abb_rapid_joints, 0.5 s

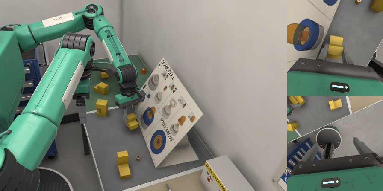R joints 119 53 -86 122 -61 103 -107, 422 -222 315, 0 0 -100, 0 -100 0, 110. L joints 104 17 -113 94 102 -56 5, 602 -24 74, 9 -23 -97, -92 -38 0, 40. Torso joints 632. Camera 483 -848 834, 16 78 -60, 99 -15 7
T_ROB_R: MoveAbsJ [118.5,53.2,-86.1,122.4,-60.8,102.6,-106.9], vmax, fine, tool0;
T_ROB_R: g_MoveTo 110.0;
T_ROB_L: MoveAbsJ [104.2,17.2,-113.5,93.9,101.6,-55.9,4.6], vmax, fine, tool0;
T_ROB_L: g_MoveTo 39.9;
Set_torso [632.3];

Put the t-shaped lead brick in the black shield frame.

T_ROB_R: MoveAbsJ [118.4,53.3,-86.2,122.7,-61.0,102.5,-106.8], vmax, fine, tool0;
T_ROB_L: MoveAbsJ [109.7,29.1,-110.2,98.1,107.4,-63.2,-6.4], vmax, fine, tool0;
T_ROB_L: g_MoveTo 0.0;
Set_torso [633.9];
